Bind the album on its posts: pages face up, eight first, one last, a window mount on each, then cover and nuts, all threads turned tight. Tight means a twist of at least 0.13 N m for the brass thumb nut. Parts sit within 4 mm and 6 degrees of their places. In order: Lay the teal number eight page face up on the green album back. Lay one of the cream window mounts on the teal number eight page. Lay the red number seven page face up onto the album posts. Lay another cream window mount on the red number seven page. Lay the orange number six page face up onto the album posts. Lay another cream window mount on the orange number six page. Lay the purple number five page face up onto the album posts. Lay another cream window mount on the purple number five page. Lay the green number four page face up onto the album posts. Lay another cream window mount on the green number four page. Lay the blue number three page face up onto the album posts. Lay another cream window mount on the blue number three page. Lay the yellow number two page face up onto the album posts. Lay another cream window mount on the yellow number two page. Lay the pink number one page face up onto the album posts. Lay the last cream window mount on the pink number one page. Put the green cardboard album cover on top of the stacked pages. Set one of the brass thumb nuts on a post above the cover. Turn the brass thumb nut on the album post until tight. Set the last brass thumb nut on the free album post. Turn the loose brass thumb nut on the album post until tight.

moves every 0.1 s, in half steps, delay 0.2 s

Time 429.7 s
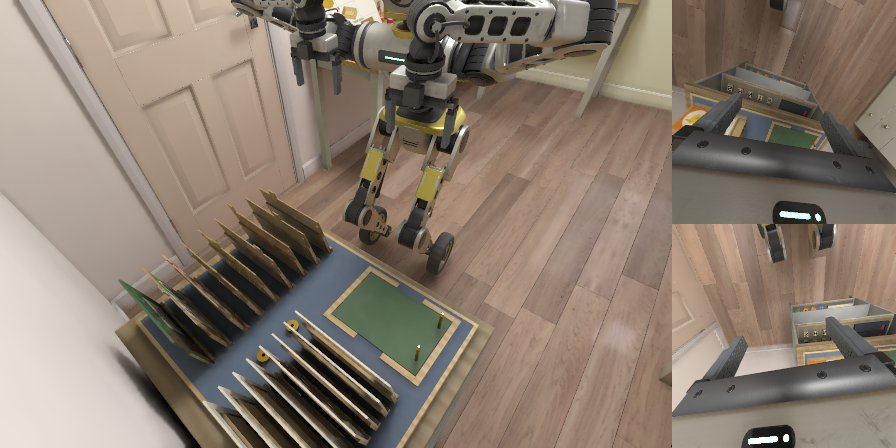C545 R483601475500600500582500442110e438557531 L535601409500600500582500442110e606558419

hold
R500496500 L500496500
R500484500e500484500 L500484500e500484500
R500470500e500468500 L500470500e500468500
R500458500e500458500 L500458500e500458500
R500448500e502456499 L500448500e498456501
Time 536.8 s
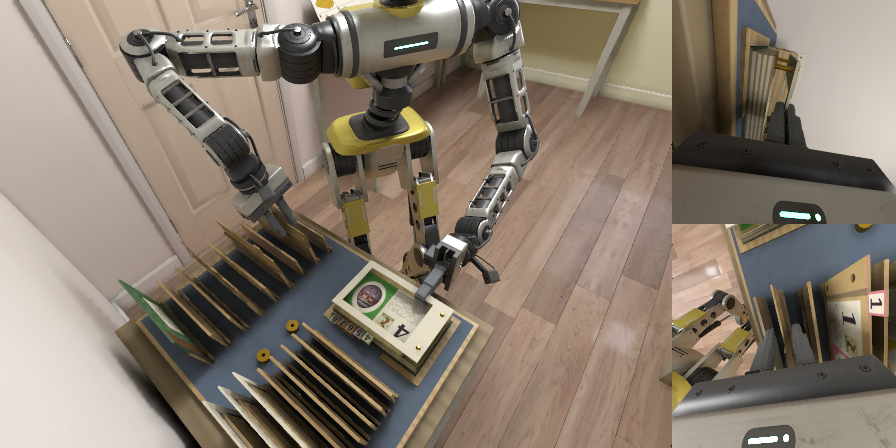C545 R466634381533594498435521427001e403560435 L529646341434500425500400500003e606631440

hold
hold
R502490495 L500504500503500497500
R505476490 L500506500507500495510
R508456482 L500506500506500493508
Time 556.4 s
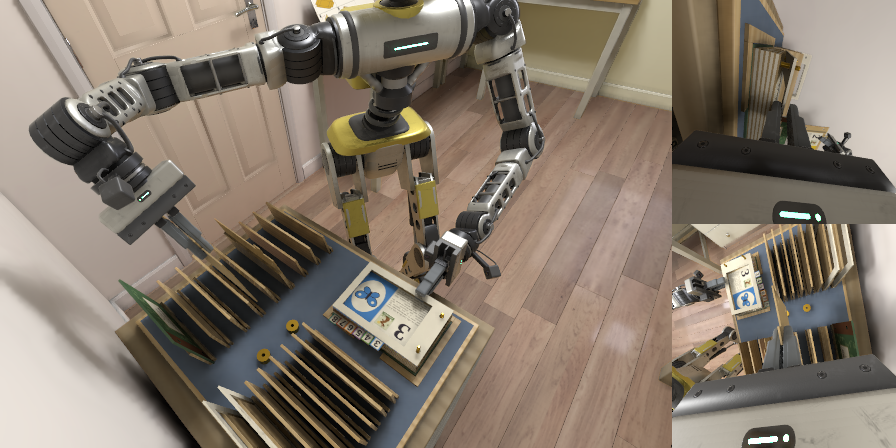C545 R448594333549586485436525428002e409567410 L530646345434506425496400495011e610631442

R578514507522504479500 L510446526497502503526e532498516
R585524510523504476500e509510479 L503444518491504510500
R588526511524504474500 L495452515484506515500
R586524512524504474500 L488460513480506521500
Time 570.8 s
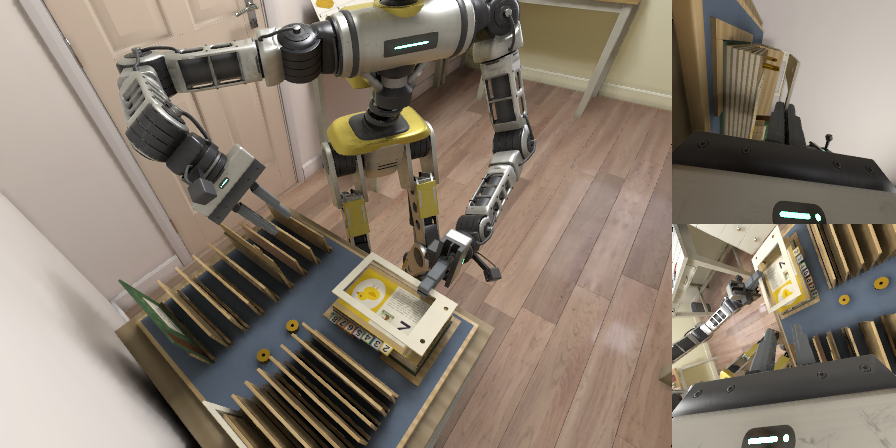C545 R467603355559580493433545441023e405563424 L529641341435495424505400503003e605632441

R418552544480488516500 L498502501
R428554541483490513500
R440552534485492512500
R464542523490494508500
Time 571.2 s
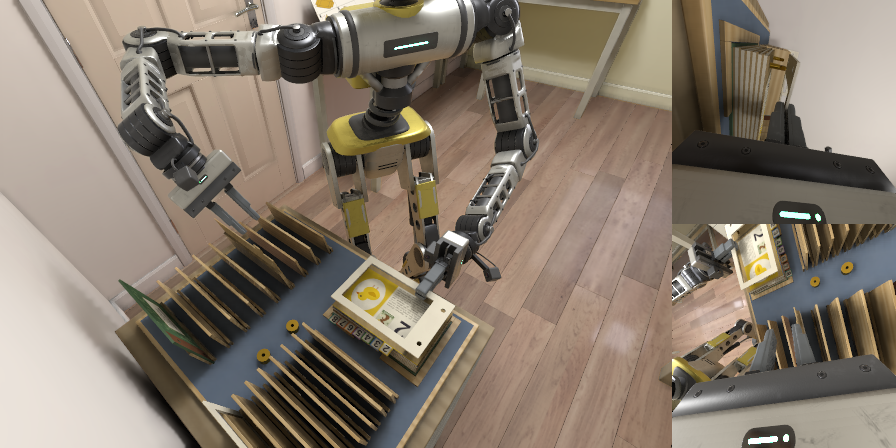C545 R450614364551585485434528430023e403559441 L529642341434497425502400503003e606631441

R483528511495496504500
R494514502499498503500
hold
hold
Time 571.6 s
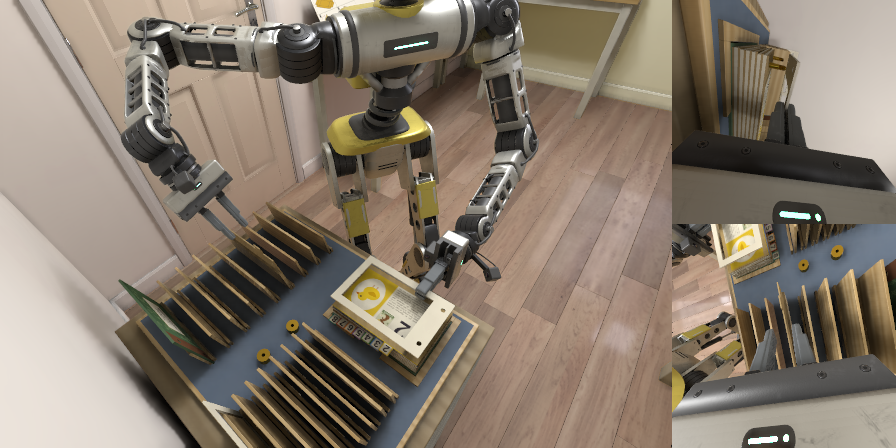C545 R445620367548586483435521427023e403558446 L529642341434497425502400503003e606631441

hold
R504506499 L500504500504500499500
R509516496 L500508500506500500500
R518530495 L502510499508500499500
R523542493 L502514499510500498500
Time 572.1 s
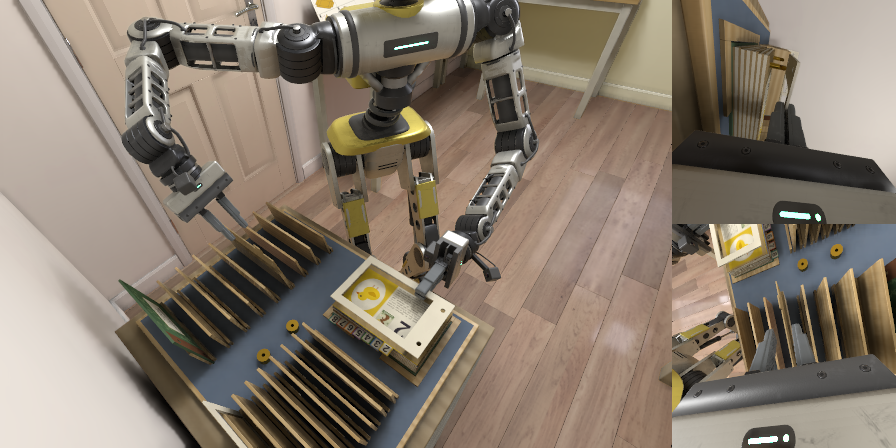C545 R445621367548586483435521427023e403558445 L529643341434498425502400501003e606631440

R524544491 L502512499508500499500
R522540491 L500510500506500500500
R517528494
R511518496
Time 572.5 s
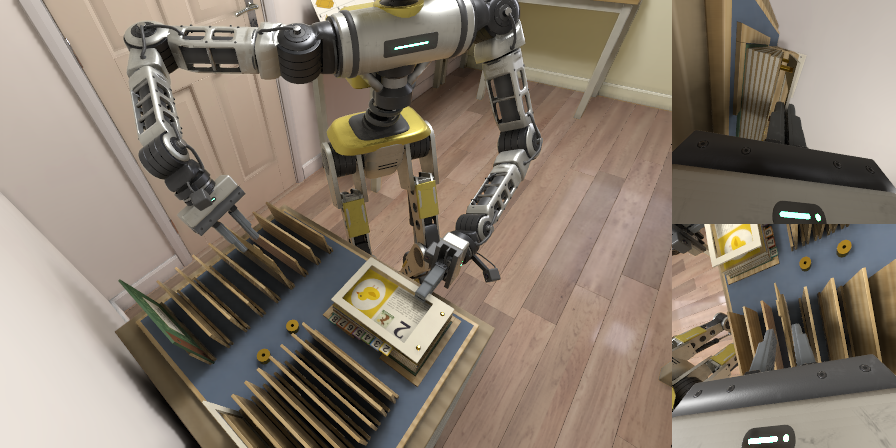C545 R450630365548586483435521427023e403559439 L529645341434503425501400495003e608630439

R504508499
hold
hold
R500500500500500500477
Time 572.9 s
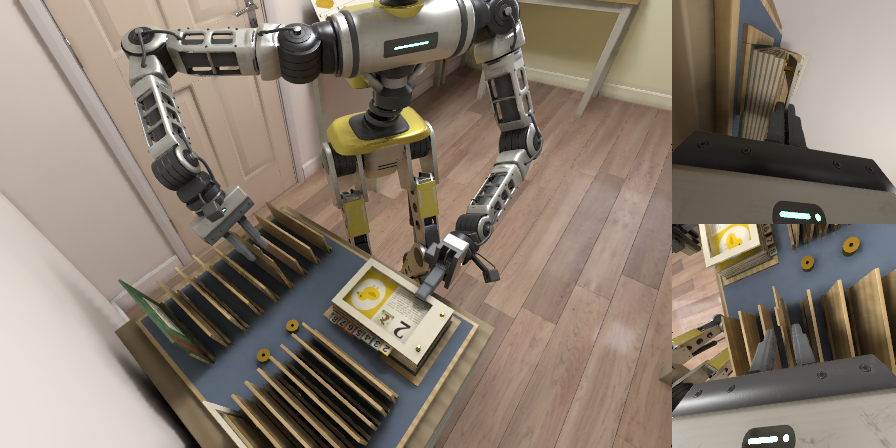C545 R452633365548586483435521427023e403560437 L529646341434504425501400494003e608630439

hold
hold
hold
hold
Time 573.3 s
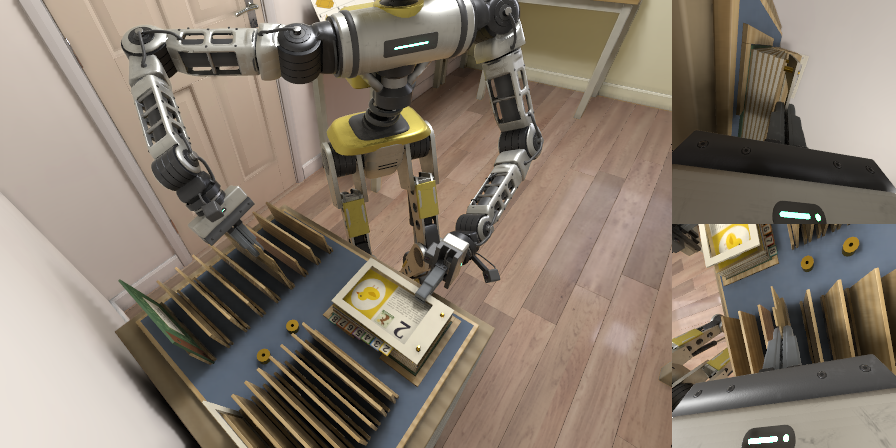C545 R452633365548586483435521427002e403560437 L529646341434504425501400494003e608630439

hold
R501490497 L500500500500500500510
R503478492 L500500500500500500508
R508458482 L501500502501500497500
R511442474e499510492 L501500502500500496500
R514424469e499514487 L502498499500500496500
